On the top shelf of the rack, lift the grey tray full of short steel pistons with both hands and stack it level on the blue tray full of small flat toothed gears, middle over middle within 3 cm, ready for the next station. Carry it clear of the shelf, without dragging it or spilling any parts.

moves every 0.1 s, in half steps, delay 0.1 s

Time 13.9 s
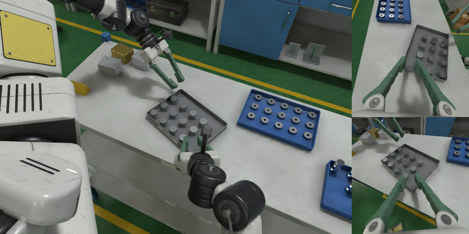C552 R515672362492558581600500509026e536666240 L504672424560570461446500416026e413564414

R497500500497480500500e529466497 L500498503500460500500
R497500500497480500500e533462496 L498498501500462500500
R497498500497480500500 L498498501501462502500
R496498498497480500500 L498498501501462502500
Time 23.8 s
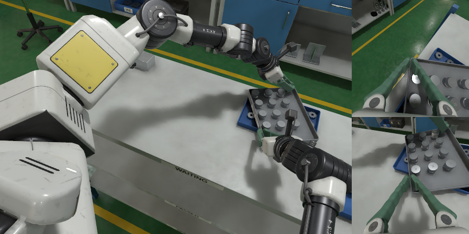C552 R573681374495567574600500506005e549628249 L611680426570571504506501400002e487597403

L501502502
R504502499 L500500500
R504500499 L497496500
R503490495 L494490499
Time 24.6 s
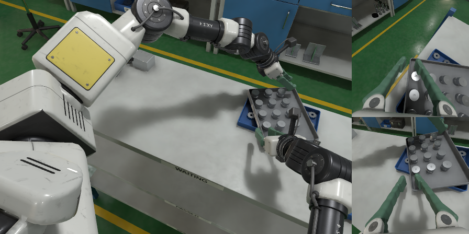C552 R574672371496567574600500506026e552625244 L608671426571571504506500400026e482591405

R502418470500500500540 L470418498500500500540
R503416469500498500540 L471416496500500500540
R502424470500498500530e515466483 L472422497498500501530
R502438477e510472490 L479438499
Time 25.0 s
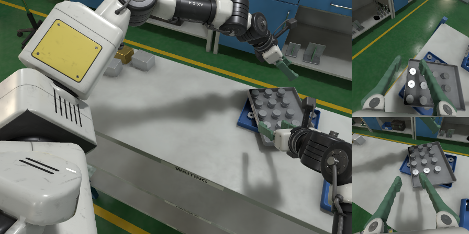C552 R574654364496566575600500506067e557618238 L602653425571571505506500400068e474579407

R500456484e506476492 L484456500
R501476492e503486497 L492478499
hold
hold
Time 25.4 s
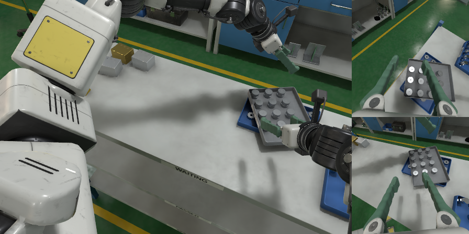C552 R574648362495567574600500506069e557615237 L599648425570571504506500400070e471576407

hold
hold
L500498500
hold
hold
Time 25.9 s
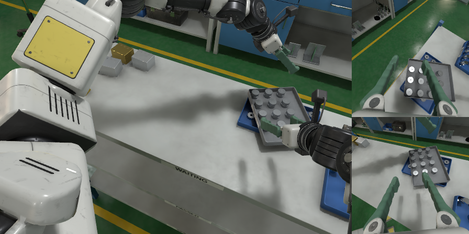C552 R574648362495567574600500506069e557615237 L600647425570571504506500400070e471576407

hold
hold
hold
hold
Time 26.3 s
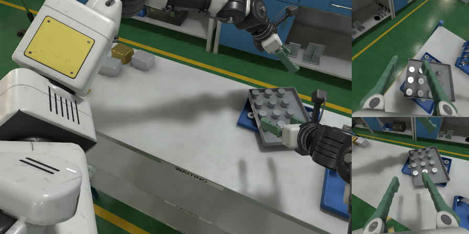C552 R574648362495567574600500506069e557615237 L600647425570571504506500400070e471576407

hold
hold
hold
hold
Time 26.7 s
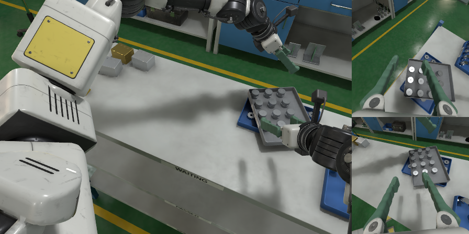C552 R574648362495567574600500506069e557615237 L600647425570571504506500400070e471576407

done
